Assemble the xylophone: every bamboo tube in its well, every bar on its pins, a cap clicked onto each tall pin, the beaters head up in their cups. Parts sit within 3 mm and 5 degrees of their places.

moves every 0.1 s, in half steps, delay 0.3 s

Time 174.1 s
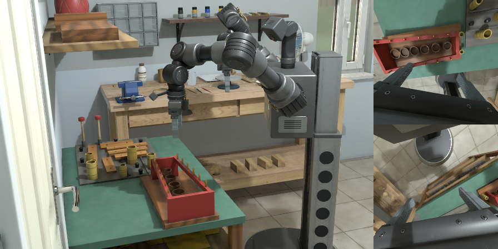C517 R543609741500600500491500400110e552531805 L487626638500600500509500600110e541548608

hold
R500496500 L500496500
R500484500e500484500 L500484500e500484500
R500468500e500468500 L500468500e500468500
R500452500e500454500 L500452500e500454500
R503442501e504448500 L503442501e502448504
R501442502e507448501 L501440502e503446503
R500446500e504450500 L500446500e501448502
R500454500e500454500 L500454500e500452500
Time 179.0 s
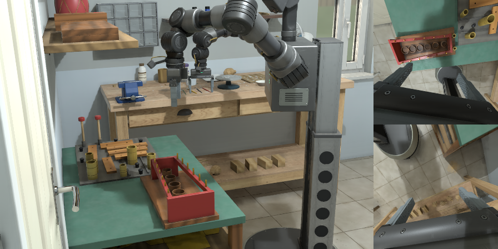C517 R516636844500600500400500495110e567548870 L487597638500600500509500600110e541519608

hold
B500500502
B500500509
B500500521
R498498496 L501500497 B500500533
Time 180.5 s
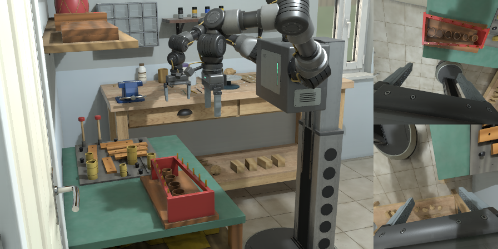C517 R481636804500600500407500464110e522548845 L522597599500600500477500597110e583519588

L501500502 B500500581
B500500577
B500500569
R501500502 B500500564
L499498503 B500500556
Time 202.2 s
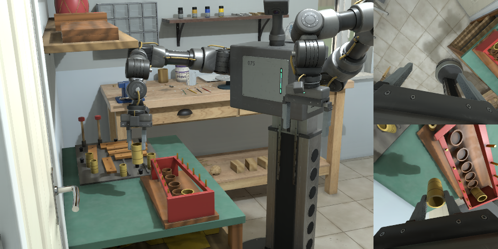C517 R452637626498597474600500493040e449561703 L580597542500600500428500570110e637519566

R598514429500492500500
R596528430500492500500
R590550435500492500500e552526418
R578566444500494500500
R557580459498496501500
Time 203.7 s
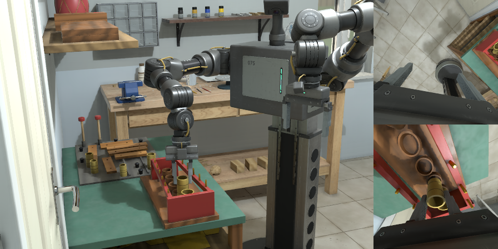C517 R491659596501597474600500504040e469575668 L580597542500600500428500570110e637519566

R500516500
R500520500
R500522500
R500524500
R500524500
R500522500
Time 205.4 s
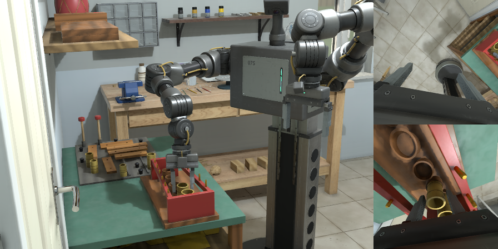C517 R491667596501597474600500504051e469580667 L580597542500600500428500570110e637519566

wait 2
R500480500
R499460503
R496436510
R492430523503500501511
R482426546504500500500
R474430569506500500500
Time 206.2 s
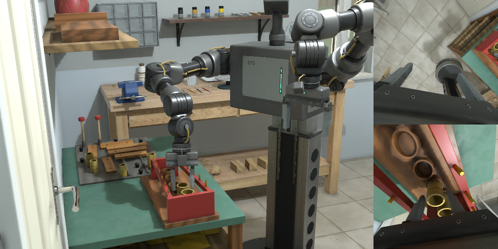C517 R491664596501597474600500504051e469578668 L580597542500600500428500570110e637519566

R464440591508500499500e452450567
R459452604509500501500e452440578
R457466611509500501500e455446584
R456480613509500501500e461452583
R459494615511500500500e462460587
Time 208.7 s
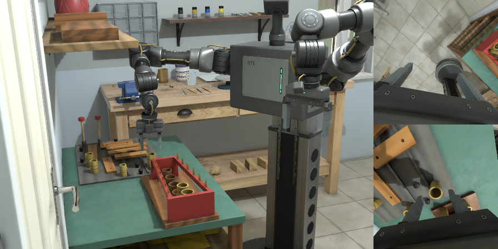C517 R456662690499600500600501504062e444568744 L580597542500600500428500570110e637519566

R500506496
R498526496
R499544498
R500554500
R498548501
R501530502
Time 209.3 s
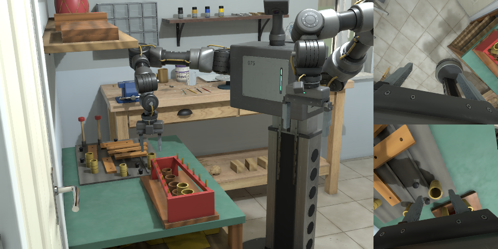C517 R456664690499600500600501503062e444569743 L580597542500600500428500570110e637519566

R501512502500500500500
hold
R500500500500500500468
hold
hold
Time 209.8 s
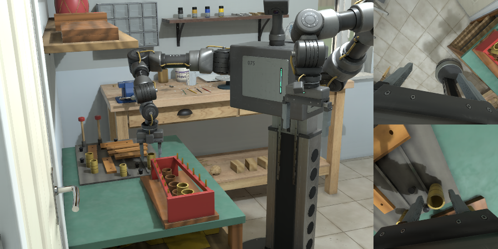C517 R456673690499600500600501503062e444575742 L580597542500600500428500570110e637519566

hold
hold
hold
hold
R500498500500500500492
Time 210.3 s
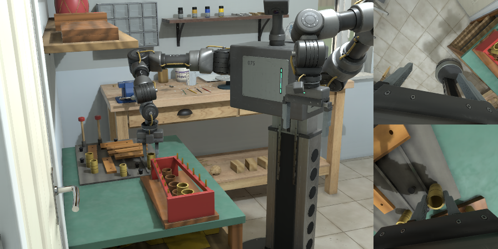C517 R456673690500600500600500503038e444575742 L580597542500600500428500570110e637519566

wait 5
R502482499
R502460495
R508430482
R513412469e502442478
R522402450e503432455
R526402433e509414433
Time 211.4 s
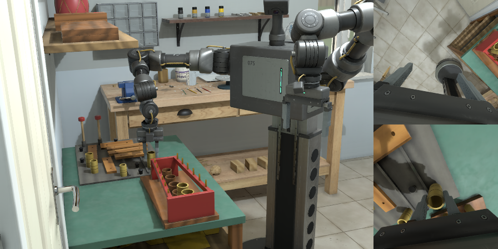C517 R456670689500600500600501504038e444573742 L580597542500600500428500570110e637519566

R536414414e513422412
R539428400e518434397
R545444390e521454389
R547454388e532446385
R547468388e539452386
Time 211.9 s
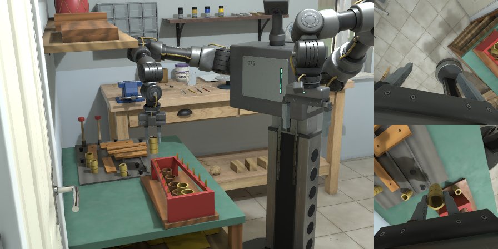C517 R461649677499600500600501503038e445557731 L580597542500600500428500570110e637519566

R545478388e543468389
R546490386499498498500e542492392
R545502388e546504392
R544516387
R543528389
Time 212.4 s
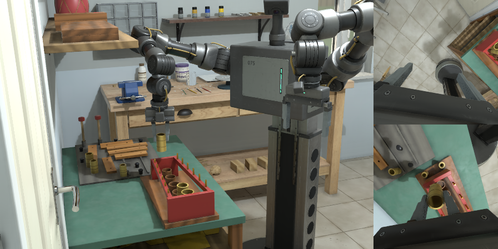C517 R471639651499600500600501503038e453546704 L580597542500600500428500570110e637519566

R543536394
R539544401
R534550419
R525554435
R517554456
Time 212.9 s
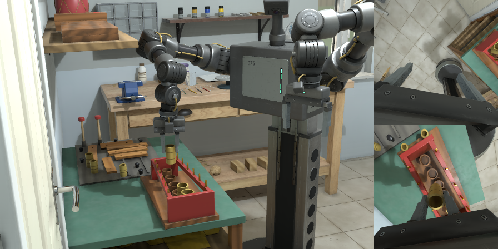C517 R481643625500600501600500504038e464550679 L580597542500600500428500570110e637519566

R508552473
R504544488
R500536496
R500524500
R501512502
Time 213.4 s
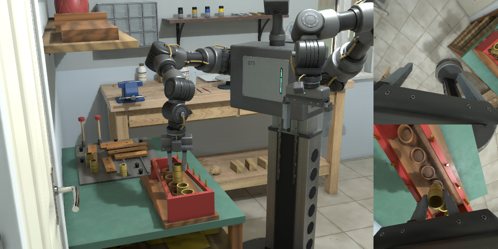C517 R487655610500600500600500504038e473560665 L580597542500600500428500570110e637519566

R501504502
hold
hold
R500504500
R500508500499498503500
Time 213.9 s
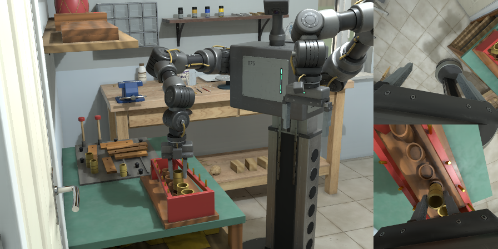C517 R487660610500600500600500504038e473564664 L580597542500600500428500570110e637519566

R500516500
R501520502
R501526502
R500526500
R500526500
R500522500
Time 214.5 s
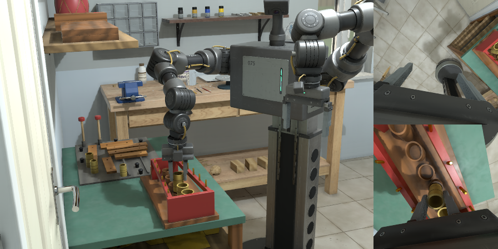C517 R487663610499600500600501505038e474566663 L580597542500600500428500570110e637519566

hold
R500506500
hold
hold
R500506500500500500511
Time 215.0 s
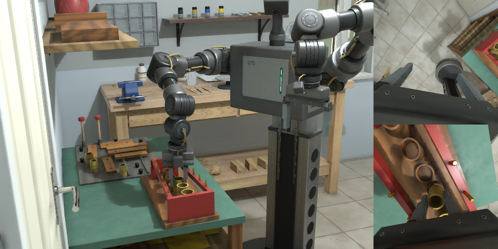C517 R487667610499600499600501505038e474570663 L580597542500600500428500570110e637519566

hold
hold
hold
hold
hold
hold
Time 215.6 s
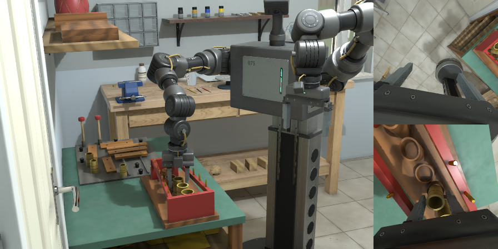C517 R487668610499600500600501505049e474570663 L580597542500600500428500570110e637519566

R500482500
R500466500
R499446503
R494440507500498500511
R480436519502492499500
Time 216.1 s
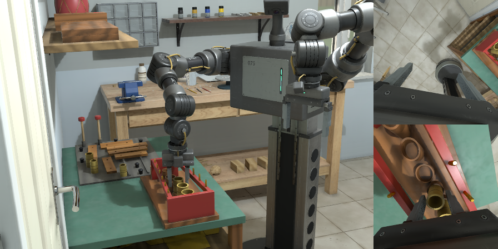C517 R487666610499600499600501505049e474570663 L580597542500600500428500570110e637519566

R463440535502486499500e474448537
R439448556502478499500e460448555
R421458572504472500500e454454567
R410470581504468500500e451464575
R406478582504466500500e453470576
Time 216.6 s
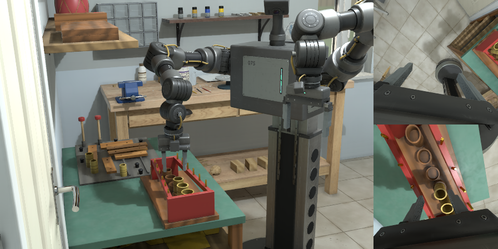C517 R483653614499600500599501511060e471560667 L580597542500600500428500570110e637519566

R406488582504466500500e456476577
R405494585505466502500e460482575
R407502584505466502500e464488571
R407506584503466503500e463502574
R406510582503466503500e463514574
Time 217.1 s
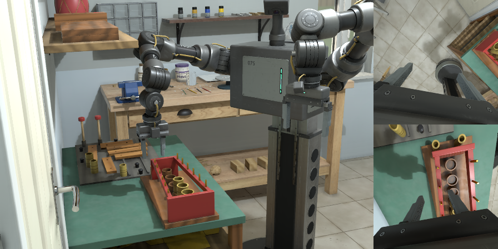C517 R462647633499600503593500537060e460551685 L580597542500600500428500570110e637519566

R403512586503466503500e466518575
R405516585505466502500e470524569
R405518585503466503500e474524567
R406518582503466503500e478520563
R404520583503466503500e480526562
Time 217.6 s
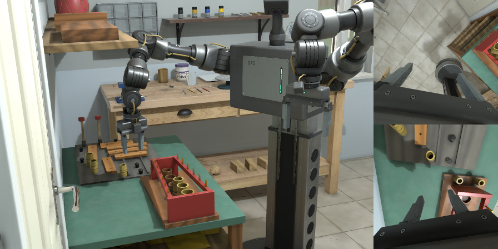C517 R440649653496600505579500561060e451552702 L580597542500600500428500570110e637519566

R406522582503466503500e483528559
R406524582502466506500e484534561
R404522583502464506500e488528555
R406522582502464506500e489532548
R404522583502466504500e492534542
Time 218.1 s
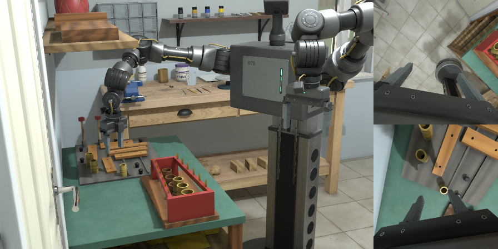C517 R420653670493600506562500579060e446558718 L580597542500600500428500570110e637519566

R406522582502466504500e493540535
R412520575502468504500e495536530
R425518564502472506500e496536521
R444518547502480504500
R465516530502486504500
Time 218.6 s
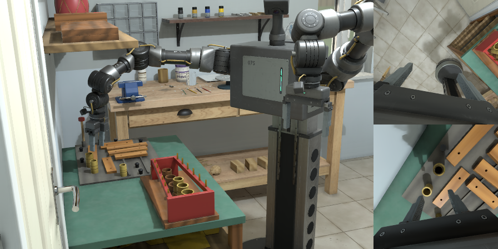C517 R396659692489599504535500594060e444566729 L580597542500600500428500570110e637519566

R484512513
R495510504
hold
hold
hold
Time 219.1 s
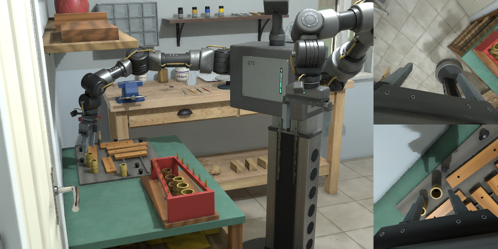C517 R386663701486599504522499597060e444572731 L580597542500600500428500570110e637519566

R500506500497500499500
R502516499
R502534499
R500546500
R500548500
R500542500
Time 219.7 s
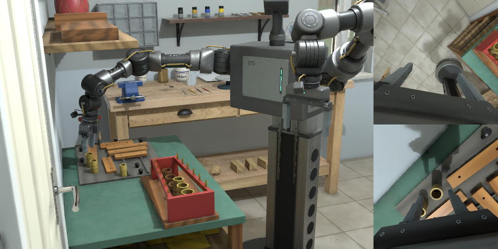C517 R386664701486599503522500597060e443573731 L580597542500600500428500570110e637519566

R500526500
hold
hold
R500498500500500500468
hold
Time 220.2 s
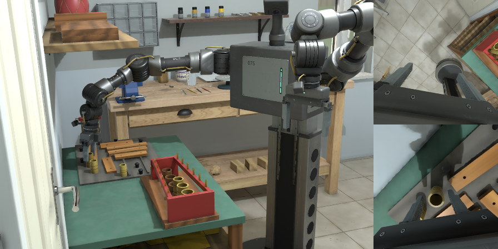C517 R386674700486599503522500597060e444579729 L580597542500600500428500570110e637519566

R500500500
hold
hold
hold
hold
R500500500500500500492
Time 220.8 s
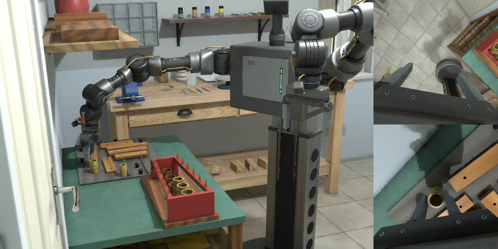C517 R386674700486599503522500597035e444579728 L580597542500600500428500570110e637519566

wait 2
R502480499
R505460496
R514434488
R528422480500502500500
R546414466500504500500
R560418456500506500500
R575428441499506498500e504448500
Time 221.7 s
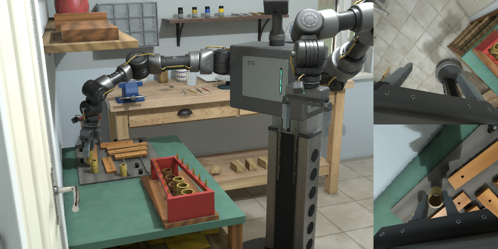C517 R387668700486599503522500597034e443575731 L580597542500600500428500570110e637519566

R588438431501506497500e505458491
R597448425501506497500e506454474
R602454421500508500500e508452462
R600462422500508500500e512444452
R600468424501508497500e513456443
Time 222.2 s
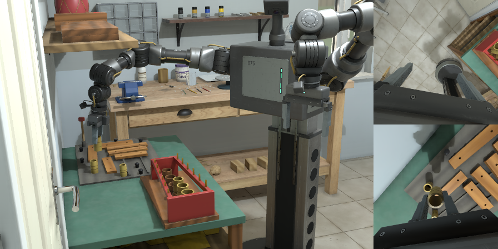C517 R401650689486599503526501596034e444563734 L580597542500600500428500570110e637519566

R600472422501508497500e516458435
R602476421501508497500e520460429
R600478422499506498500e521466426
R600482424499506498500e526466422
R600486424499508498500e533466417
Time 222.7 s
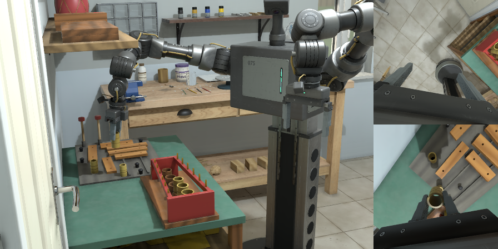C517 R424641670486599504532501595034e447553723 L580597542500600500428500570110e637519566

R599492424500508500500e536474414
R600498422500508500500e537488411
R599502420500506500500e537498411
R600510422499506498500e540508410
R599518424499508498500e545512410
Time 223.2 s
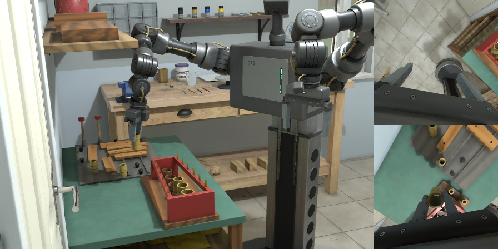C517 R445637654487599505537501593034e453544704 L580597542500600500428500570110e637519566

R592528429
R585536434500506500500
R572546444500506500500
R557556455
R537562469
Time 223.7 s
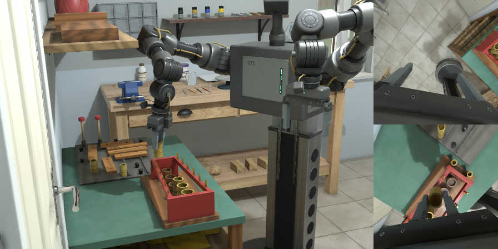C517 R470640634487599506543500590034e463546683 L580597542500600500428500570110e637519566

R523562482498502501500
R512556493
R504548498
R500532500
R500518500
